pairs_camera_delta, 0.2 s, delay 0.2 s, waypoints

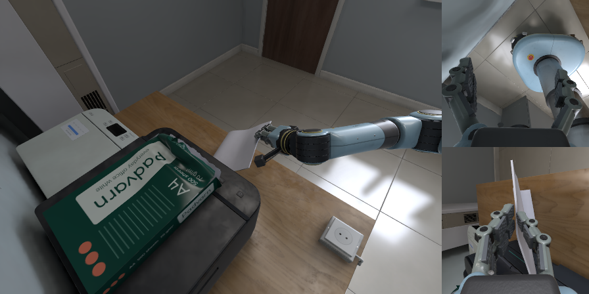R 134 -37 690, -31 -16 94, 55 77 32, 3. L 357 775 258, 4 65 76, -6 -76 65, 104. Camera 1471, -4 -65 -76

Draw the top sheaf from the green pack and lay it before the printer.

R: position x=+49 y=+67 z=+31 rotation rx=+1.2 ry=-2.2 rz=+1.0 grip=-3 | L: position x=+0 y=+0 z=+0 rotation rx=-0.1 ry=+0.0 rz=+0.0
